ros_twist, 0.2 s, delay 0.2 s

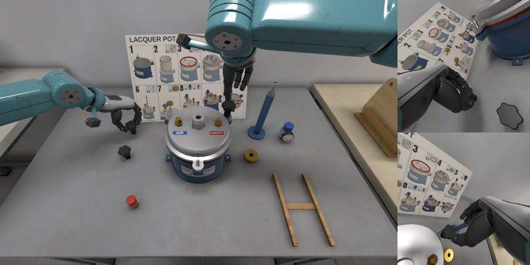R 559 -91 992, 1 0 -100, 83 -55 1, 41, tips 15 18 125, 21 74 125, 3 74 125. L 587 227 829, 0 0 -100, -77 64 0, 28, tips 15 -25 124, 22 -68 125, 4 -69 125. Base. Head 0 50. Camera 178 0 1277, 64 0 -77, 0 -100 0

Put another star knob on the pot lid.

right_twist: {linear: {x: 0.000, y: -0.099, z: 0.030}, angular: {x: 0.00, y: -0.01, z: 0.67}}
right_gripper: {position: 0.042}
right_thumb: {thumb_x: 0.000, thumb_y: 0.000, thumb_z: 0.000}
right_index: {index_x: 0.000, index_y: 0.000, index_z: 0.000}
right_middle: {middle_x: 0.000, middle_y: 0.000, middle_z: 0.000}
left_twist: {linear: {x: -0.026, y: -0.145, z: 0.169}, angular: {x: 0.01, y: -0.01, z: 0.35}}
left_gripper: {position: 0.013}
left_thumb: {thumb_x: 0.000, thumb_y: 0.000, thumb_z: 0.000}
left_index: {index_x: 0.000, index_y: 0.000, index_z: 0.000}
left_middle: {middle_x: 0.000, middle_y: 0.000, middle_z: 0.000}
cmd_vel: {linear: {x: 0.000, y: 0.000}, angular: {z: 0.00}}
head: {pan: 0.00, tilt: 0.00}
